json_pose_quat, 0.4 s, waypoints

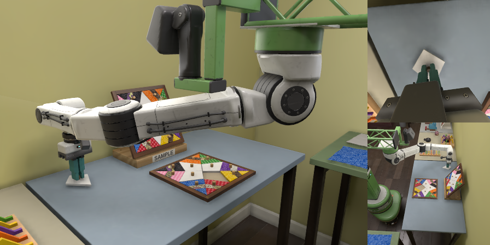R 912 241 868, 0 0 -100, 11 -99 0, 9. Base. Camera 41 627 1290, 67 -69 -26, -72 -70 0
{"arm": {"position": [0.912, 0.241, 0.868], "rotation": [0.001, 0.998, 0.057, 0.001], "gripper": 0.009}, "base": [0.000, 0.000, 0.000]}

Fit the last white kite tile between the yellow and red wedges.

{"arm": {"position": [0.872, 0.198, 0.903], "rotation": [0.000, 0.999, 0.048, 0.002], "gripper": 0.000}}
